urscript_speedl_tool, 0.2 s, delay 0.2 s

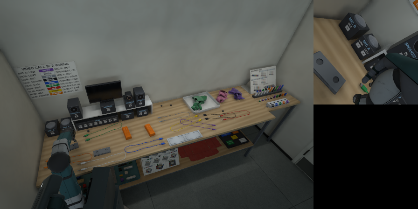R -635 1148 866, 12 99 10, -54 -2 84, 16, tips 15 25 124, 16 69 125, 6 43 74. Base. Camera 1282, 2 66 75, 100 -3 0

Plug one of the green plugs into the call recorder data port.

speedl(in_tool([0.000, 0.000, 0.000, 0.00, 0.00, 0.00]), a=5)
rq_move(210)
set_thumb([0.000, 0.000, 0.000])
set_index([0.000, 0.000, 0.000])
set_middle([0.000, 0.000, 0.000])
set_base([0.112, 0.000, 0.00])
